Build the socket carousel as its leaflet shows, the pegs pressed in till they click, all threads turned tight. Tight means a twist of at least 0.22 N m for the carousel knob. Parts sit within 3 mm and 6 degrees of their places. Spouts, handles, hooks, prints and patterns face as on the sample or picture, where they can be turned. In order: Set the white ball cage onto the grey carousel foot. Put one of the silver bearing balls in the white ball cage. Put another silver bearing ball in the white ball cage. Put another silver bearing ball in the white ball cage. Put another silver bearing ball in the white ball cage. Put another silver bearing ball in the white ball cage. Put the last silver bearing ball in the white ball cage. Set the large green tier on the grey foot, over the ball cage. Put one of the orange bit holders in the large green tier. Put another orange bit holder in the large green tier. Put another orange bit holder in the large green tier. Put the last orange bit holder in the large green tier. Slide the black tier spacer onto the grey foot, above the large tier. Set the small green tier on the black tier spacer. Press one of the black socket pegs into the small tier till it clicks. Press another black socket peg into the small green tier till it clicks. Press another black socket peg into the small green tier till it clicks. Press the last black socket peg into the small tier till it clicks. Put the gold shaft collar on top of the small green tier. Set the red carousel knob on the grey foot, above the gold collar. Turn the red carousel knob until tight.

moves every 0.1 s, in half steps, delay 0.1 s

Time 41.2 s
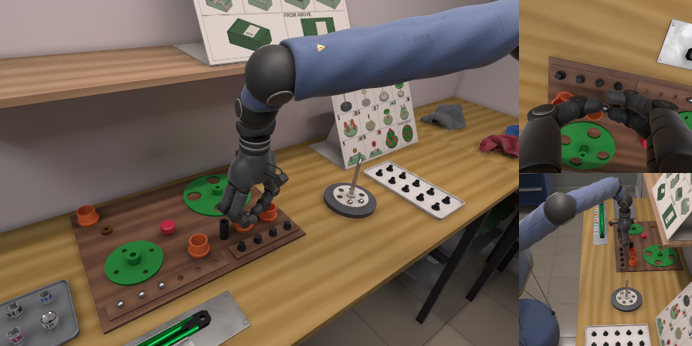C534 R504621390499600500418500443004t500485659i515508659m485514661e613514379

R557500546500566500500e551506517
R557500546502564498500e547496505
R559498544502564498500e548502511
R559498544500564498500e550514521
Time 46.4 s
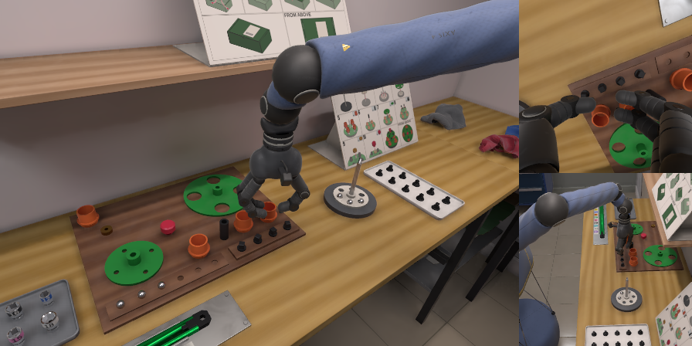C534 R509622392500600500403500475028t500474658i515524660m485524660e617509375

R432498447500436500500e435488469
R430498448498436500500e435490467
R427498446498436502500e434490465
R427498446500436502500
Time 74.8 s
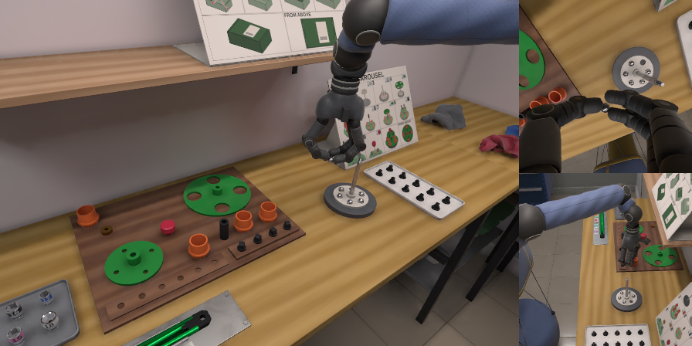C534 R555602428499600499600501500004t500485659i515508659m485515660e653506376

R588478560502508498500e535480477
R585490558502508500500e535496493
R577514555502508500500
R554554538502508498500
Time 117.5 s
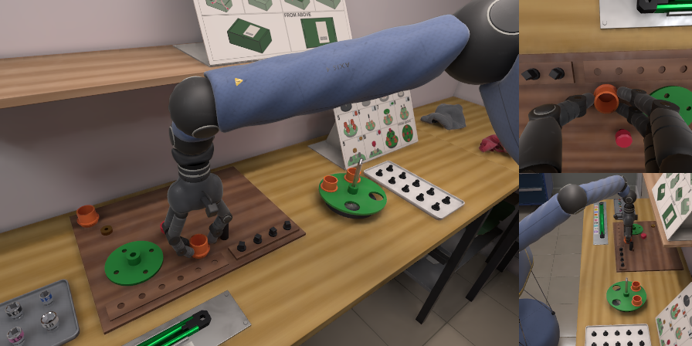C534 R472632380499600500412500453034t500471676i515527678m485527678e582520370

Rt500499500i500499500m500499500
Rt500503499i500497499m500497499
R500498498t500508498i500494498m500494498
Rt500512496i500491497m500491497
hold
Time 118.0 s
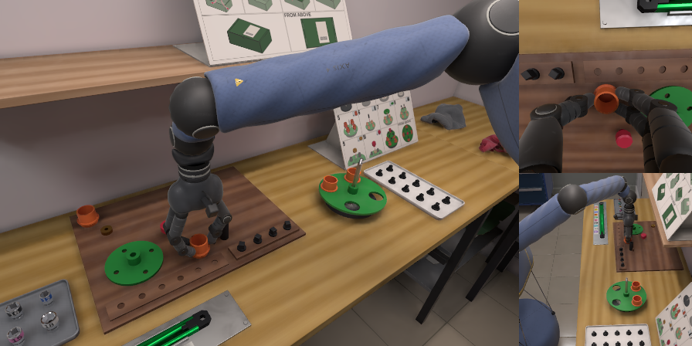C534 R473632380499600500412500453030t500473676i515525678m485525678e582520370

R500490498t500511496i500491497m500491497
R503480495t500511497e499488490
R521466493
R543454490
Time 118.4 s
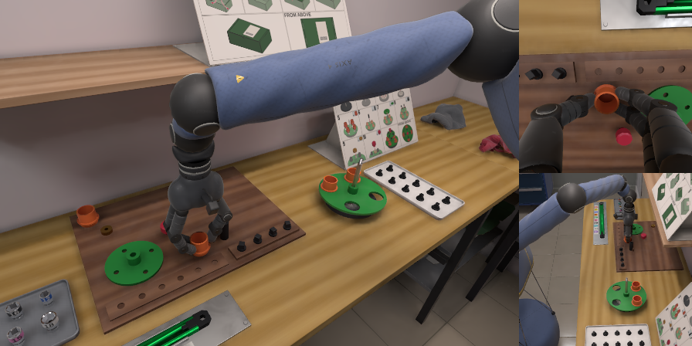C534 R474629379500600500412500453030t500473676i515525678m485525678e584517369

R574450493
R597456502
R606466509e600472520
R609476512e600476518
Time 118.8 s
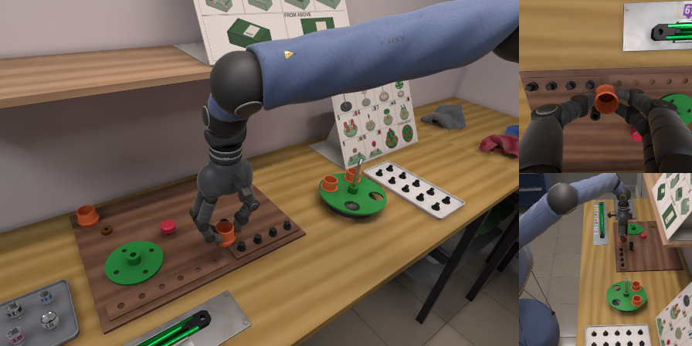C534 R493620380499600500412499453030t500473676i515525678m485525678e603511372

R610482516e602484519
R610486520e602492519
R611488524e602494517
R607490529e599498514
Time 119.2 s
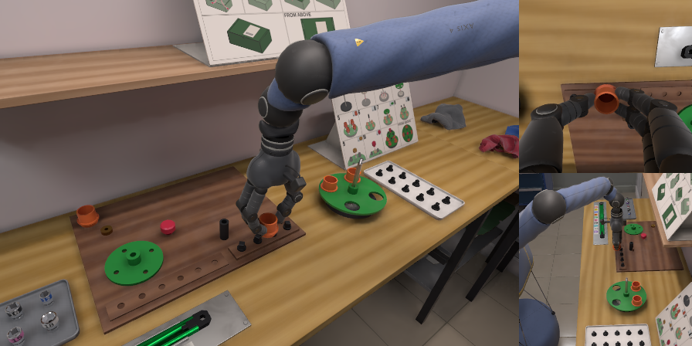C534 R516617384499600500412499453030t500473676i515525678m485525678e626508376

R606490535e598500510
R605490539e596502506
R602488546e591502503
R598488550e587506501
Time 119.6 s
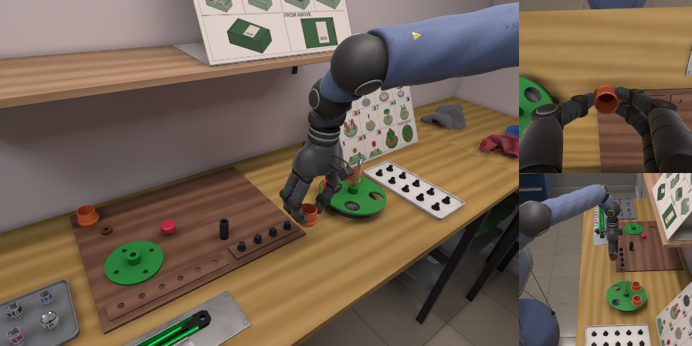C534 R539615393499600500412499453030t500473676i515525678m485525678e648507377

R595490555e581508500
R592490561e576508497
R591490565e570510496
R587490568e564512497
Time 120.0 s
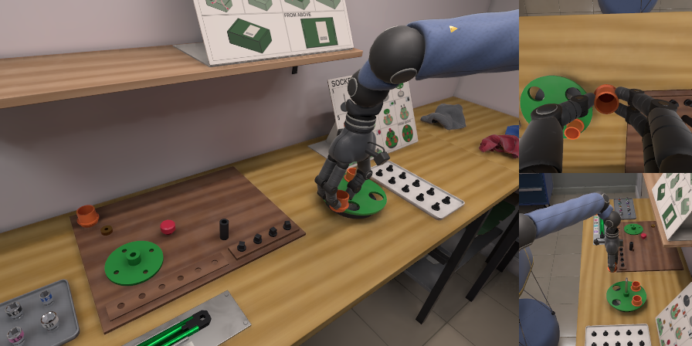C534 R560614406499600500412499453030t500473676i515525678m485525678e666509376

R585492568e560512497
R585498568e556514498
R587506568e555520500
R584518562502500500500e553524502
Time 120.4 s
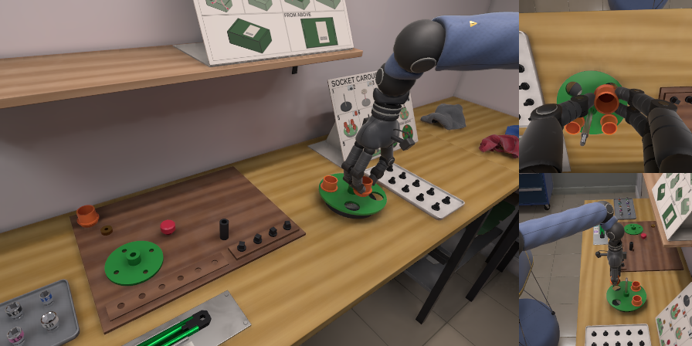C534 R578614421499600500412499453030t500473676i515525678m485525678e679512375

R570530550
R553534533
R526524514
R508508503
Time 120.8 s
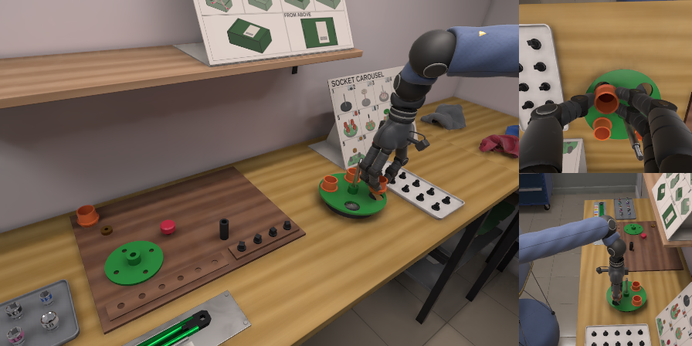C534 R590621429498600500412498453030t500473676i515525678m485525678e687518377

hold
hold
hold
R500508498500500498500
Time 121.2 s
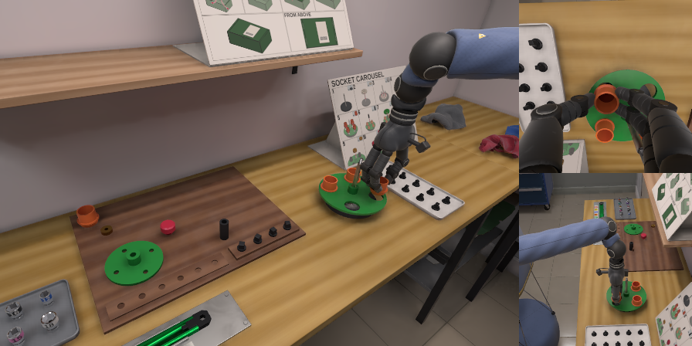C534 R590621429499600500412499453030t500473676i515525678m485525678e687517377

R500518498
R500524498
R500522498
R499516496
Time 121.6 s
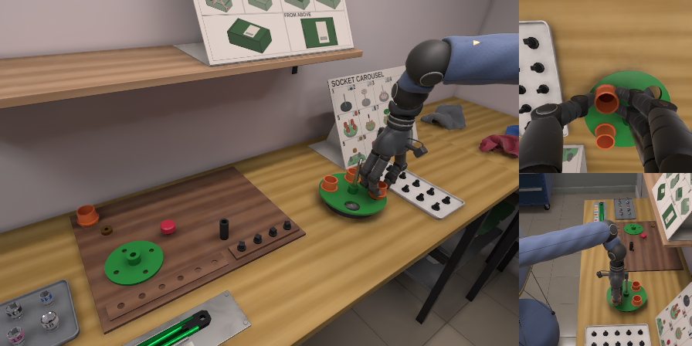C534 R591626429500600500412500453030t500473676i515525678m485525678e687520379

R499510496e499504504
R499504496
hold
R498498498
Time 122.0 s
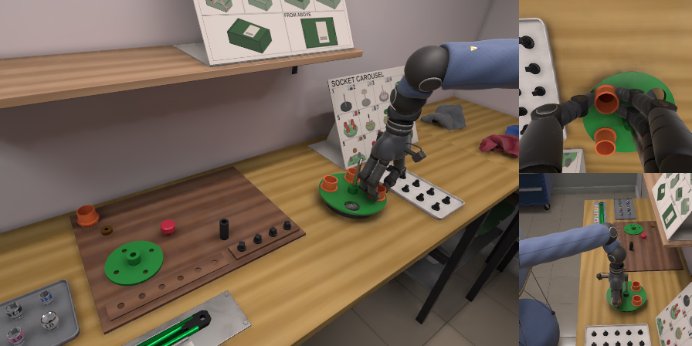C534 R590628429500600500412500453030t500473676i515525678m485525678e686520379

hold
hold
hold
R500496498t500509497i500494498m500494498
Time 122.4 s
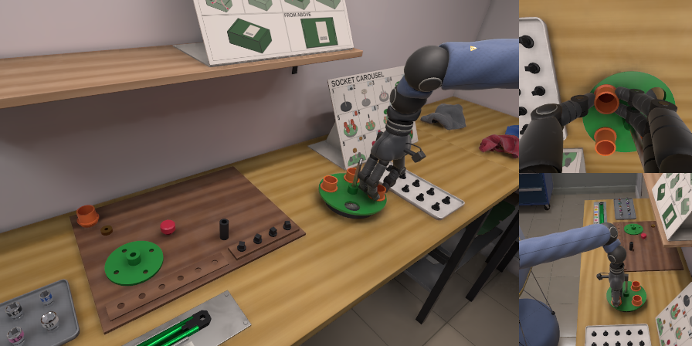C534 R590628429500600500412500453030t500473676i515525678m485525678e686520379

Rt500503499i500498499m500498499
R499494496t500499500i500501500m500501500
R499492496t500498500i500502500m500502500
R500484498t500497500i500503500m500503500
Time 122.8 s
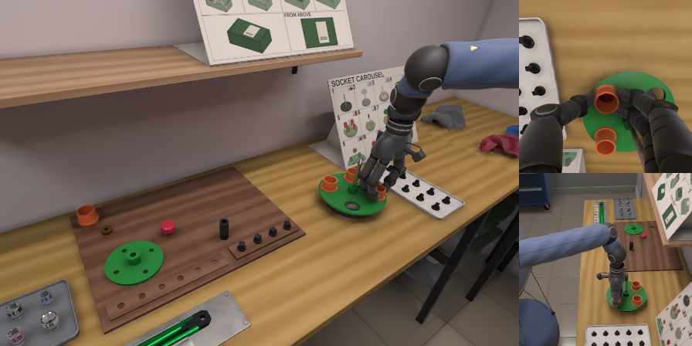C534 R590627429500600500412500453033t500471676i515527678m485527678e686520379

R497476496t500496500i500504500m500504500
R485458482t500490500i500510500m500510500
R471442466
R451430455502500500500e471464480
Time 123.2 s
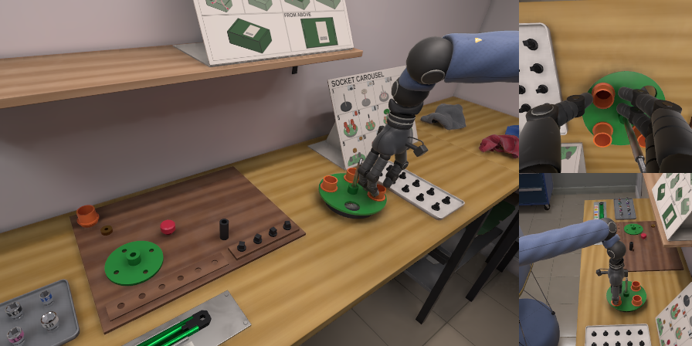C534 R588619426500600500412500453050t500463676i515535678m485535678e685516376

R432432451502500502500e459462482
R412442454505498503500e450468489
R401460462507498507500e445480500
R393478471509498509500e443490508
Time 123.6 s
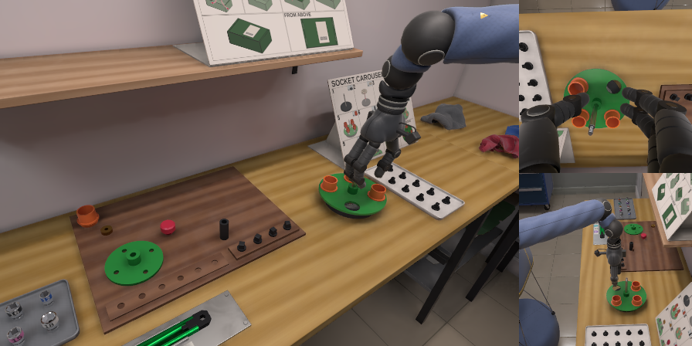C534 R570608417497600504412499452054t500461676i515537678m485537678e675508373

R390490478509498509500e437496513
R386500482510498511500e434502516
R388506484510498511500e434506518
R387506486510496511500e434508518
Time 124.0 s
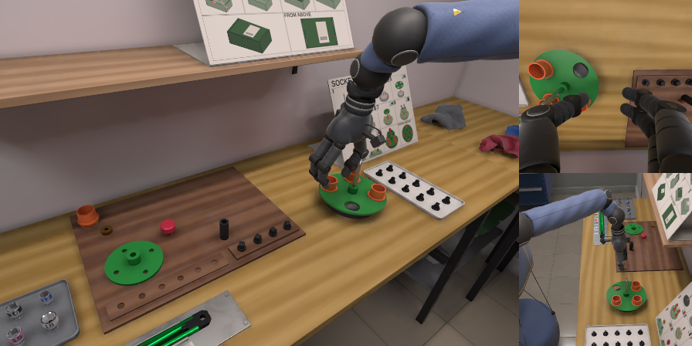C534 R546608414491599511413498451054t500461676i515537678m485537678e659507375

R387506486512496512500e432508516
R389508486512498512500e433510514
R389508486512498512500e431510512
R387508486512496512500e429512511
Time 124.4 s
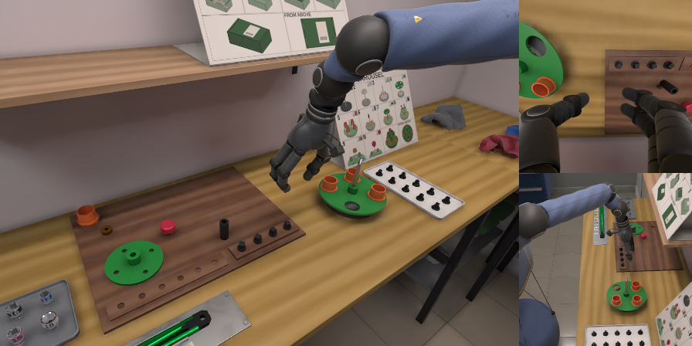C534 R522609411484597518414495449054t500461676i515537678m485537678e643507377

R387506486512496512500e427512509
R387506486512498514500e426514505
R387508486512498514500e426514503
R387508486512496514500e421516502
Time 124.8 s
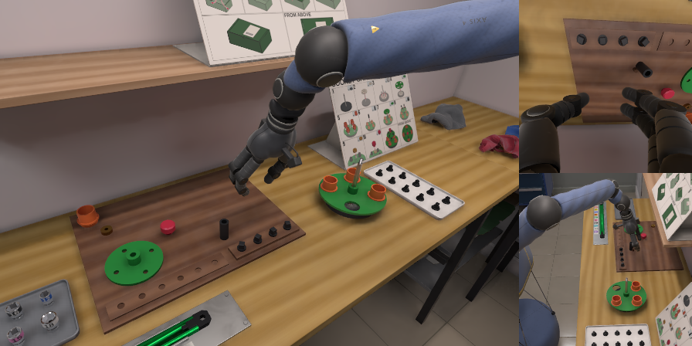C534 R498611409476594525416493447054t500461676i515537678m485537678e626509377

R387506488512496512500e421518500
R389508488512498512500e421522498
R387508488512498514500e418522494
R387508488512498514500e420524492
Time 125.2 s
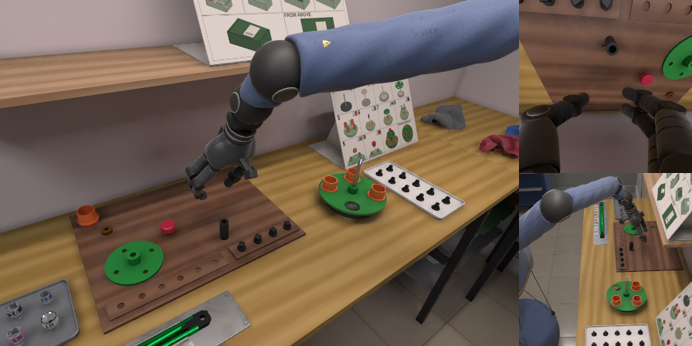C534 R473613407468589532417490444054t500461676i515537678m485537678e608512375

R387506488512496512500e418526490
R387508486510496513500e415528486
R387508488510498513500e415530484
R387508488512498512500e414534480
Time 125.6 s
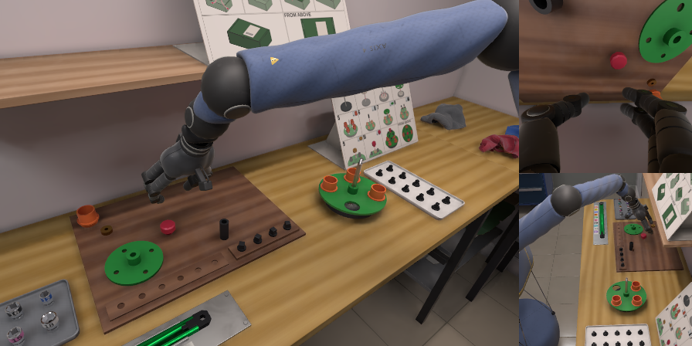C534 R449615404460584537419488442054t500461676i515537678m485537678e589517371

R387508488512498512500e414536478
R387508488510498511500e411540475
R385508489510498511500e411542471
R387510490507498509500e408548467
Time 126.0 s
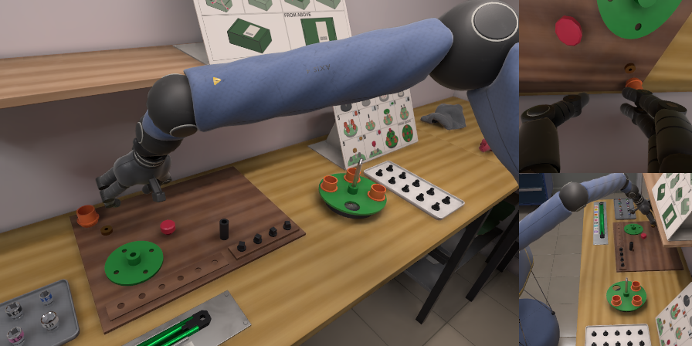C534 R425617402454579541421486440054t500461676i515537678m485537678e570524365

R389512490e408554463
R406520492505500503500e416556466
R430524494e435548473
R463516497e464532487
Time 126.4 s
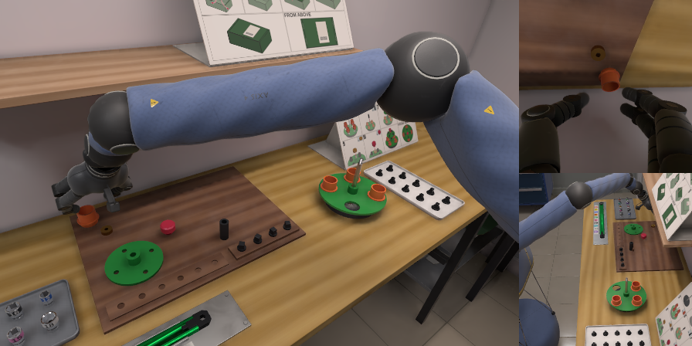C534 R405622400453577543422486440054t500461676i515537678m485537678e553534357

Re488518500
hold
R502496502
hold
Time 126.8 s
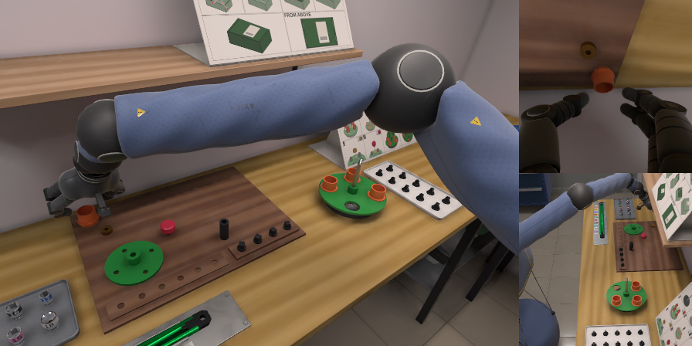C534 R404622400452577543422486440054t500461676i515537678m485537678e552535356

R500502500t500504500i500496500m500496500
R499520504i500495500m500495500
R495538509t500505500e487528508
R493538507t500505500i500495500m500495500e487528506
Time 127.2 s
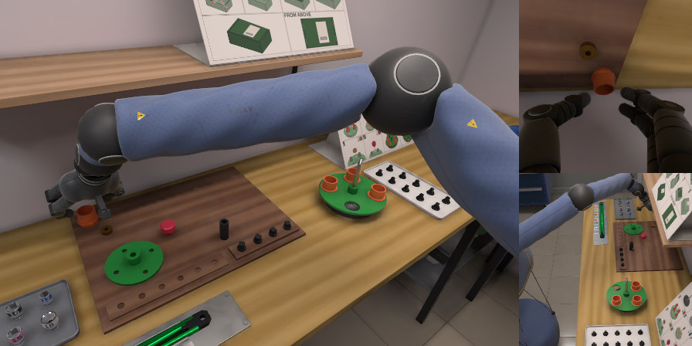C534 R403627401452577543422485440047t500465676i515533678m485533678e550538357

R494522503t500505500i500496500m500496500e491522505
R498510500t500504500i500496500m500496500e495516505
R500504500t500504500i500496500m500496500e498510502
Rt500504500i500496500m500496500
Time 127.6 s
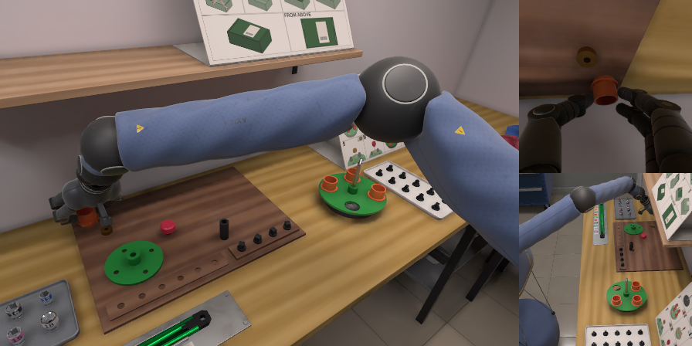C534 R402631402452576543422485439037t500470676i515529678m485529678e549540358

Rt500504500i500496500m500496500
Rt500499500i500501500m500496500
Rm500496500
Rm500496500
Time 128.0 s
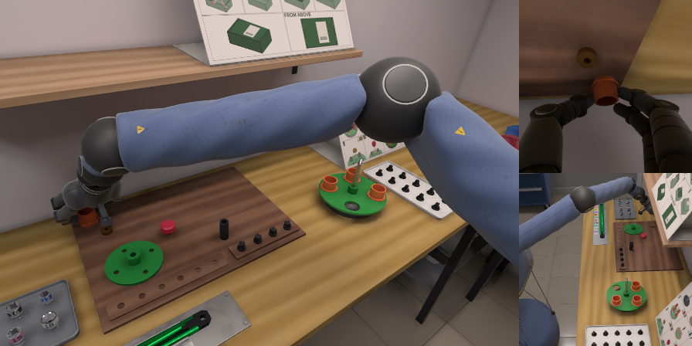C534 R402631402452576543422485439034t500470677i515529678m485524678e550540358

Rm500496500
Rm500496500
Rm500496500
Rm500495500
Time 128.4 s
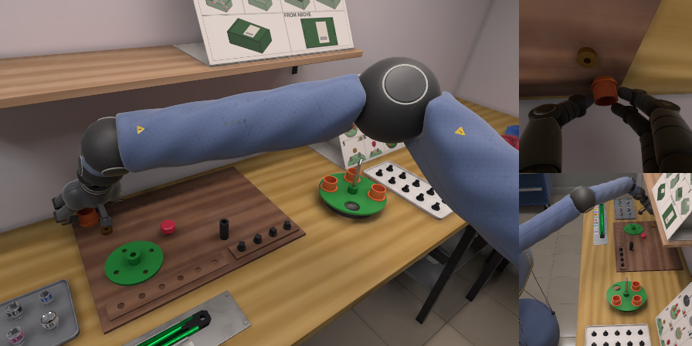C534 R402631402452576543422485439033t500470677i515529678m485520678e549540358

Rt500503499i500498499m500499499
Rt500506499i500496499m500498499
hold
R502498498m500497499
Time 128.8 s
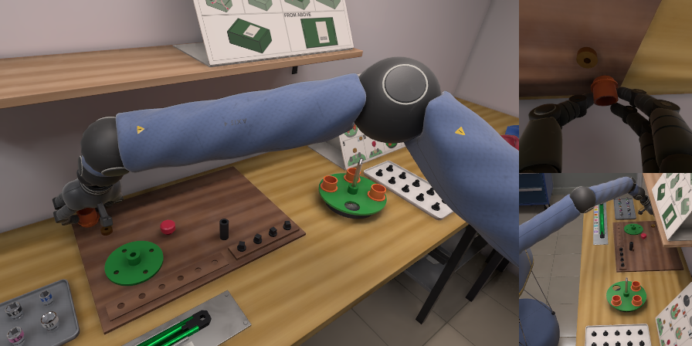C534 R402631402452576543422485439030t500472676i515528677m485520678e550540358

Rt500505498i500496499m500495498
Rt500506498i500495499m500494498
Ri500494499
Rt500507499
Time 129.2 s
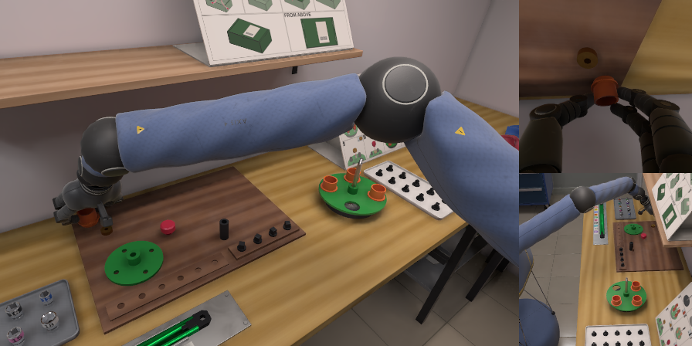C534 R402631402452576543422486440029t500472676i515527677m485519677e549540358

hold
R502492498t500507498
R502486498i500493498m500494498
R508472499
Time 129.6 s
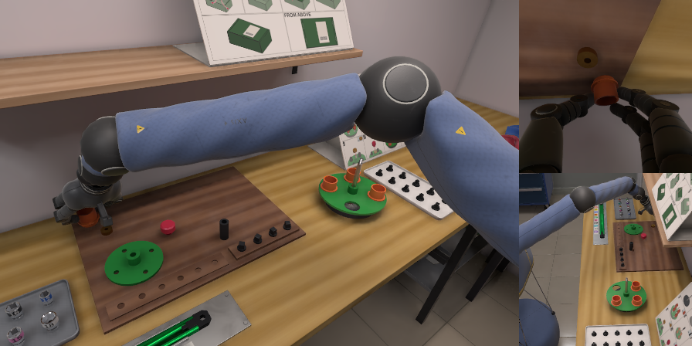C534 R402630402452577543422486440028t500473676i515527678m485519677e550539358

R520454501
R547446503m500496499
R578452507e571452532
R598464510t500507498m500496499e589450541
